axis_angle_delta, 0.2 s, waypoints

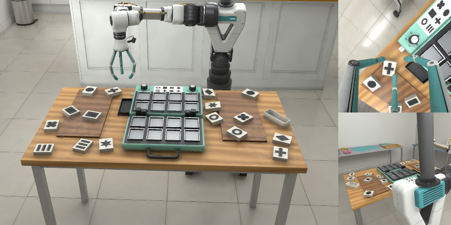R 516 -544 105, 0 1 -100, 97 25 1, 63, tips 0 -38 199, 33 19 199, -33 19 200. Base. Camera 2240 -232 976, -85 -4 -53, -5 100 0

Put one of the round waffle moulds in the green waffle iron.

position: 0.1 -6.5 0.0; rotation: -0.08 -0.01 -1.00 8.5; gripper: 7.6; thumb: 0.0 -0.7 0.0; index: 0.6 0.4 0.0; middle: -0.6 0.4 0.0
base: 0.0 0.0 0.0
